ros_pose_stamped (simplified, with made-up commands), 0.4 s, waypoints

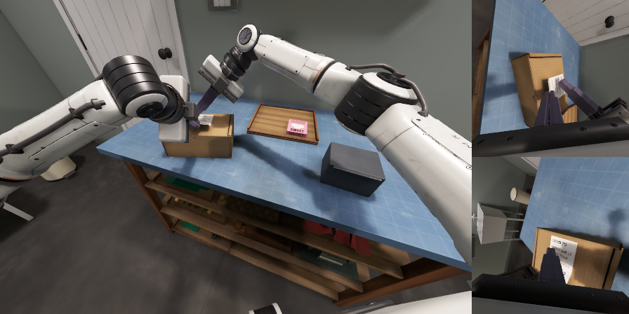R 660 5 115, 18 65 -74, -19 -72 -67, 0. L 588 10 117, 74 -20 -64, 62 -16 77, 0. Base. Head -13 41. Camera 152 -18 352, 73 -16 -66, -22 -98 0
right_pose: {position: {x: 0.6595, y: 0.0049, z: 0.1151}, orientation: {x: -0.925, y: 0.123, z: -0.048, w: 0.356}}
right_gripper: {position: 0.0000}
left_pose: {position: {x: 0.5876, y: 0.0103, z: 0.1168}, orientation: {x: 0.718, y: 0.551, z: 0.258, w: 0.338}}
left_gripper: {position: 0.0001}
base: {forward: 0.0000, left: 0.0000, turn_left: 0.000}
head: {pan: -0.219, tilt: 0.721}

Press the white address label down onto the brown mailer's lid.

right_pose: {position: {x: 0.6647, y: 0.0033, z: 0.1038}, orientation: {x: -0.924, y: 0.131, z: -0.051, w: 0.356}}
right_gripper: {position: 0.0002}
left_pose: {position: {x: 0.5877, y: 0.0099, z: 0.1155}, orientation: {x: 0.719, y: 0.552, z: 0.256, w: 0.336}}
left_gripper: {position: 0.0000}
